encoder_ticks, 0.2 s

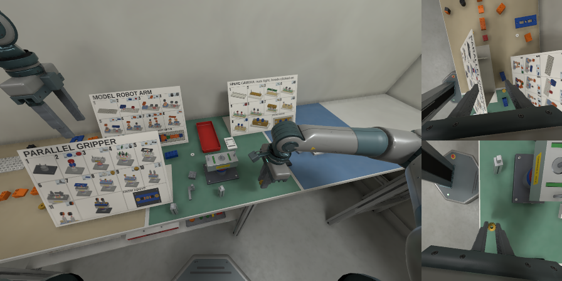R joints 76 49 -88 135 -103 90 -10, 431 -210 67, 1 0 -100, 100 9 1, 21. L joints 113 70 -93 110 -76 105 -36, 501 438 307, 0 0 -100, 98 21 0, 76. Torso joints 732. Base. Head 0 46. Camera 136 1 616, 69 0 -72, 0 -100 0
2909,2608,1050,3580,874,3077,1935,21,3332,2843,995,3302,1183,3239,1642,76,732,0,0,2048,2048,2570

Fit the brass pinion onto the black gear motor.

2994,2551,1107,3552,1002,3131,1946,0,3331,2843,995,3301,1182,3239,1640,76,732,0,0,2048,2048,2570
